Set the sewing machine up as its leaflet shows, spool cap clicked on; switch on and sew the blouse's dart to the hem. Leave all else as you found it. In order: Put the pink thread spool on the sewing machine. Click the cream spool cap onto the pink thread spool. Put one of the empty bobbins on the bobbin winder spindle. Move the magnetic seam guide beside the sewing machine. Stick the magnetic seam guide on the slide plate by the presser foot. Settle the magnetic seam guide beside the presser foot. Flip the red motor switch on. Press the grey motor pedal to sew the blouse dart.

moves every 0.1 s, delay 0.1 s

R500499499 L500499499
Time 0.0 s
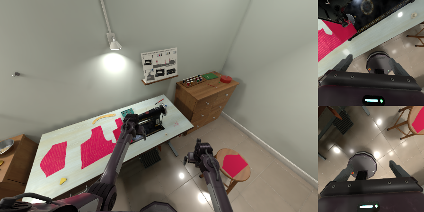C543 R558685307500600500599500489110e558626216 L462674349500600500599500489110e449623259

R505495506505501499500
R513487518512502499500
R523478529519503498500
R529471538525505496500
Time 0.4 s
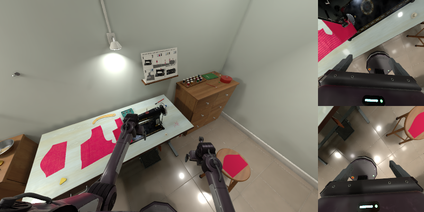C543 R562681313501599512599500487110e559626216 L462674349500600500599500489110e450623259

R531462535528505495500
R528453525528505495500
R526448515527506495500
R526447509526506494500
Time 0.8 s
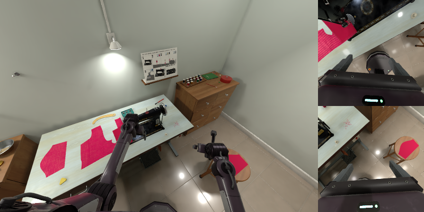C543 R575663327511586550598500479110e562625210 L462674349500600500599500489110e449623259

R527455511523505494500
R528468517518503495500
R524481518513502496500
R517488514509502497500
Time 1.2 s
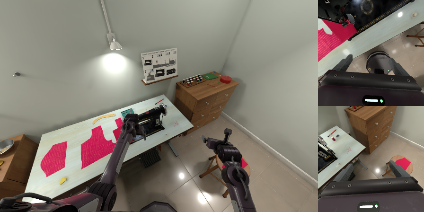C543 R587646333520566573596500473110e567623204 L462674349500600500599500489110e449623259

R510493507506502499500
R503496501
hold
hold
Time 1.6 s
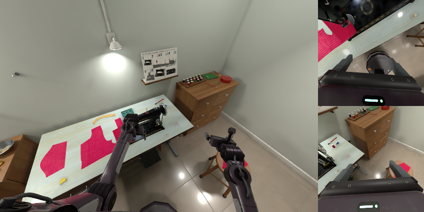C543 R591643336523560577596501471110e567623204 L462674349500600500599500489110e449623259

hold
hold
B500500501
B503497506
B508493514
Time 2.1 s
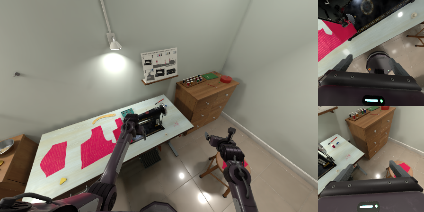C543 R591643336523560577596500471110e568623205 L462674349500600500599500489110e450623259

B514489524
B519486533
B524482542
B528478550
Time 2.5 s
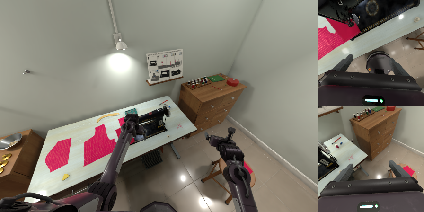C543 R591643337523560577596500471110e569623209 L462674350500600500599500489110e450623261

B532475557
B536473563
B539471569
B542470573
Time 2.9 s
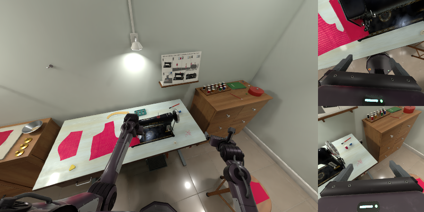C543 R591643337523560577596500471110e567623206 L462674349500600500599500489110e449623260

B544469576
B545468578
B546467580
B546467579
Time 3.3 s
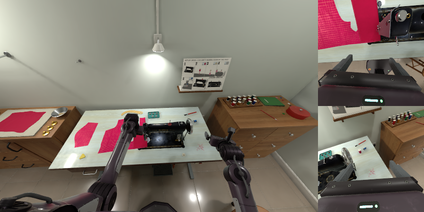C543 R590644337523560577596501471110e567623205 L462674349500600500599500489110e449623259

B545468578
B542469575
B540470571
B538472567
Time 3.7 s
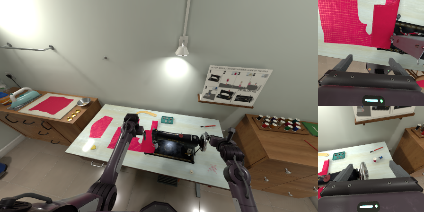C543 R590644336523560577596501471110e569623208 L462674349500600500599500489110e450623259

B535475561
B531477554
B526480546
B521484538
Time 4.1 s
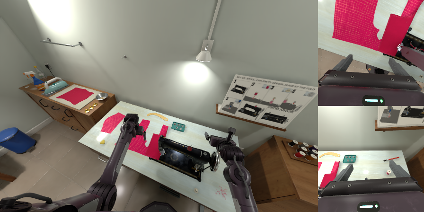C543 R590644336523560577596501471110e568623206 L462674348500600500599500489110e449623258

B516487529
B511491520
B505495510
hold
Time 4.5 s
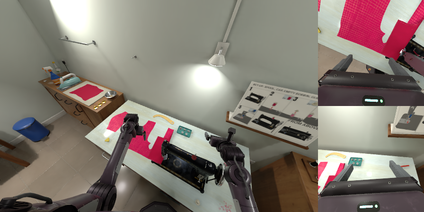C543 R590643336523560577596500471110e567623203 L462674348500600500599500489110e449623258

hold
hold
hold
hold
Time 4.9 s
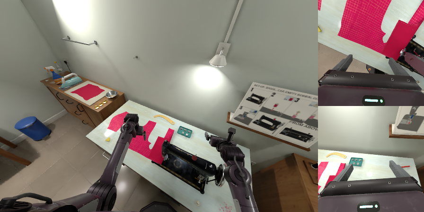C543 R591643336523560577596500471110e567623205 L462674349500600500599500489110e449623259

hold
hold
hold
hold
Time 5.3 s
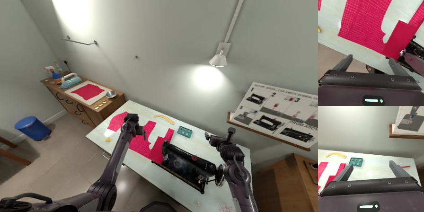C543 R591644336523560577596500471110e567623204 L462674349500600500599500489110e449623259

hold
R515495497505500498460
R531492495509500497460
R541496492507500498460
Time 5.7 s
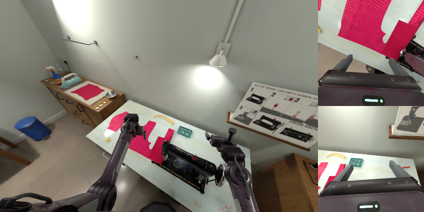C543 R593643336524557578596500471110e568623203 L462674349500600500599500489110e450623259

R546503491502499499500
R547521491492499502460
R546538491482499505464
R537550488477498507500
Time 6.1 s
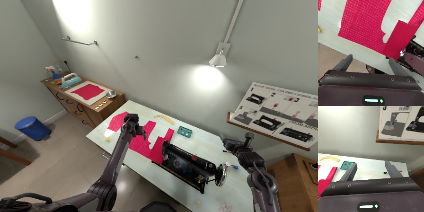C543 R615648333522560577596500472070e577622207 L462674349500600500599500489110e449623259

R527557485476498507500
R519560483477498506500
R513560481478497505500
R510560481479497505500
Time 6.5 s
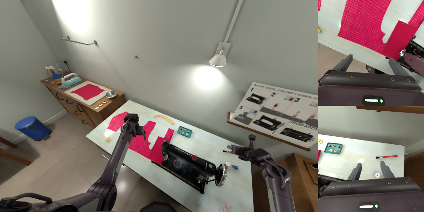C543 R626671327514582555597500475056e584621216 L462674349500600500599500489110e449623259

R509559482480498504500
R506552486484499503500
R504542489489499502500
R502529493493499501500
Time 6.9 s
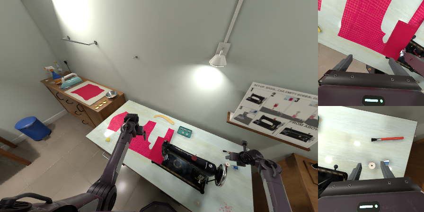C543 R630697320507595530598500478056e591618229 L462674349500600500599500489110e449623259

R501517495
R499507497499500500500
hold
hold
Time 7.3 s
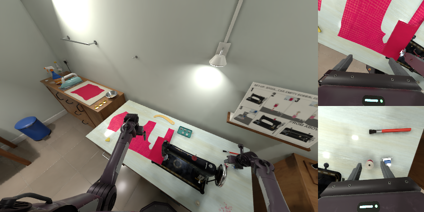C543 R631706318505597523598500479056e592617233 L462674349500600500599500489110e449623258

hold
hold
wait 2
R498498499
hold
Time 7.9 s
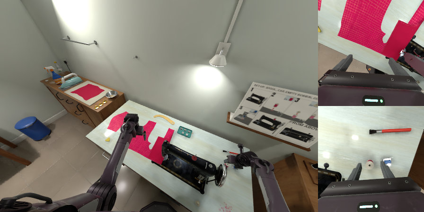C543 R631706318505597523598500479056e592617234 L462674349500600500599500489110e449623259

hold
hold
R496509500
R494519500
R495521500
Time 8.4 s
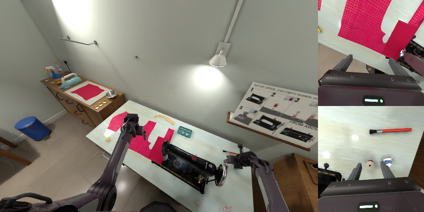C543 R631708318505597523598500479056e592617234 L462674349500600500599500489110e449623259

R498517500
R499513499
R499508499
R499503498
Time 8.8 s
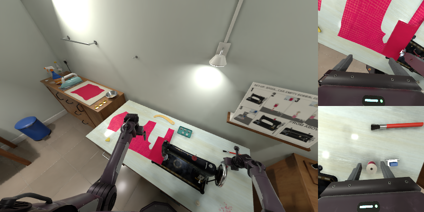C543 R630716318505597523598500479056e592617238 L462674349500600500599500489110e449623258

R499500499
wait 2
R499498499500500500460
R499498499500500500460
R499498499500500500460
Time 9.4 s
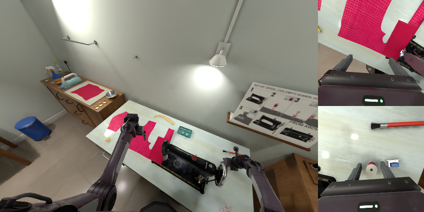C543 R630718318505597523598500479056e592616239 L462674349500600500599500489110e449623259

hold
R499499499500500500460
R499499499500500500465
hold
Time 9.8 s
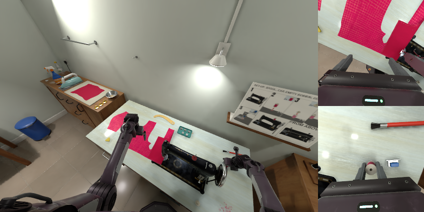C543 R630718318505597523598500479028e592616240 L462674349500600500599500489110e449623259

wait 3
R499484499501499500500
R499468499501496500500
R498454498500489500500
R496444498499481500500
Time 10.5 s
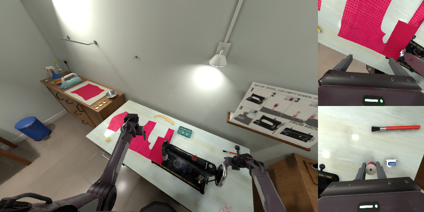C543 R630711318504597524598500482027e592617235 L462674348500600500599500489110e449623258

R496438497499475500500
R496438497500473500500
R495449498500476501500
R494461498499481501500
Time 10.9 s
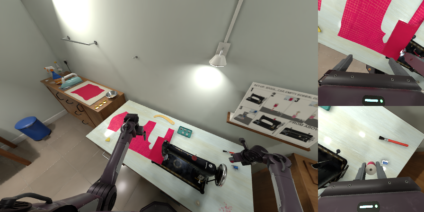C543 R628686318497597524599499516027e596615232 L462674349500600500599500489110e449623259

R494465499500484500500e522484508
R491463501501484499500e545465496
R479456499500481500500e559445492
R465453495499479501500e551441497
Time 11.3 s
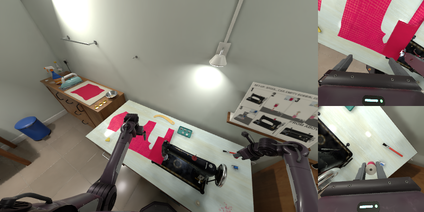C543 R626669318492597523591498541027e608607232 L462674349500600500599500489110e449623258

R452461494499483502500e532455503
R443470497499488502500e518470509
R438478499499492501500e510479514
R437482499500495501500e505484519
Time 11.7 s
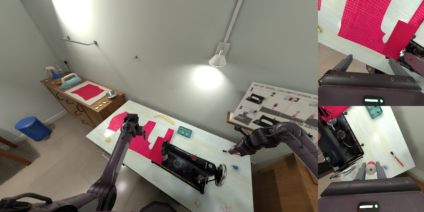C543 R603651318486597519577499564027e624585233 L462674349500600500599500489110e449623259

R436483496500495501500e502487522
R437483493500493501500e499489526
R439482489500491500500e498489528
R442483486500489500500e496489529
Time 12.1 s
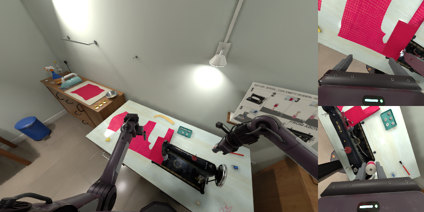C543 R579645316484597517572500569027e625580240 L462674349500600500599500489110e449623258

R450489486500490501500e494492526
R460496488500492501500e492496523
R475504492500494500500e495497516
R488509496e497497509
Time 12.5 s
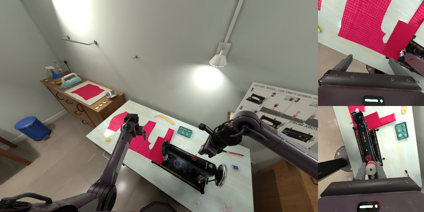C543 R558641311481597515562500579027e624577251 L462674349500600500599500489110e449623259

R496506498e499498503
hold
hold
hold
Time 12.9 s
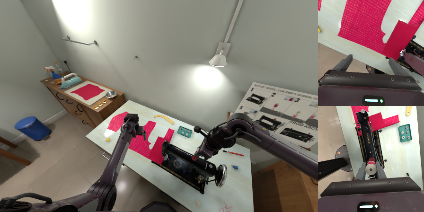C543 R555644310481597514560500580027e623576252 L462674348500600500599500489110e449623258

hold
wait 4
R499500498
hold
hold
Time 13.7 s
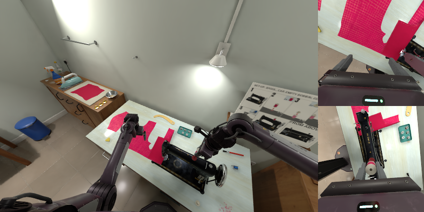C543 R555644310481597514560500580027e623576252 L462674349500600500599500489110e449623258

hold
R500502499
R501505499e500498501
R501506499e501496502
R500504499e500497503
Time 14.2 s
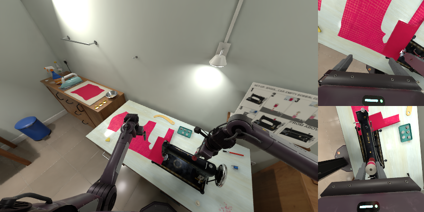C543 R555645310481597514560500580027e623575252 L462674349500600500599500489110e449623258

R499502499e499499503
hold
hold
hold
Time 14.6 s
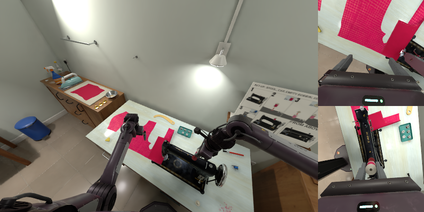C543 R556646310481597514560500580027e624574252 L462674349500600500599500489110e449623258

R499508499
R499517499
R500524498
R500529498
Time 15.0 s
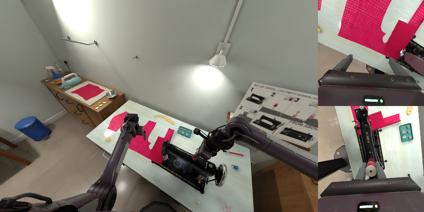C543 R556649311481597515559499580026e624575253 L462674349500600500599500489110e449623259

R500527498
R500501502500500500500
hold
hold
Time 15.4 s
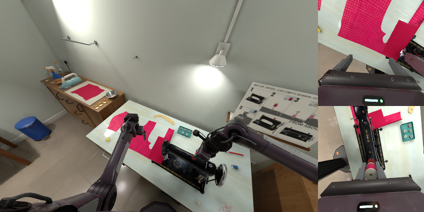C543 R556652311481597515559499580026e623576252 L462674349500600500599500489110e449622259

L499499498
hold
hold
R498498498498500498500 L499500499
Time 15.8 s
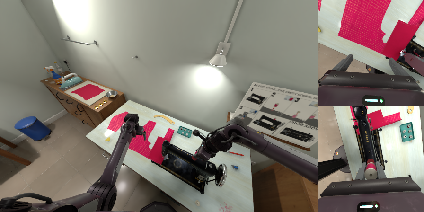C543 R556652311481597515560499580026e623576252 L462674349500600500599500489110e449623259

R497494498497500496500e493498516
R497493499496500495500e493495519
R498495499496500495500e492496518
R499497499e494498512
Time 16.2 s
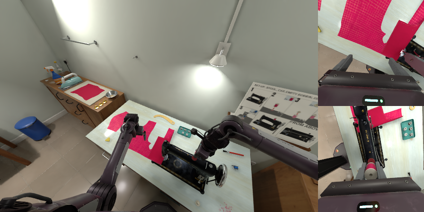C543 R555650311486598510560500580026e621575256 L462674348500600500599500489110e449623258

hold
hold
R499499499
hold
